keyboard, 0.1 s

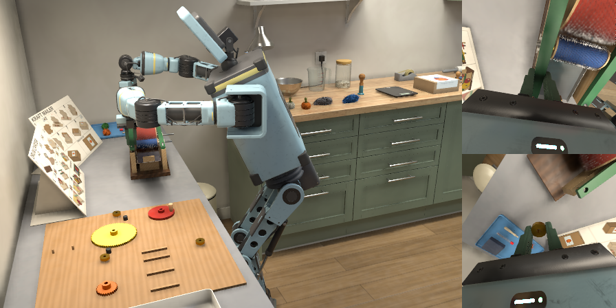R -533 578 2270, 0 100 0, -21 0 -98, 27. L -460 655 1895, -5 100 4, 97 4 22, 19. Base. Camera 1620, -1 36 93, 100 4 0

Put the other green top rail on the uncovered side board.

R> x26 L> x19
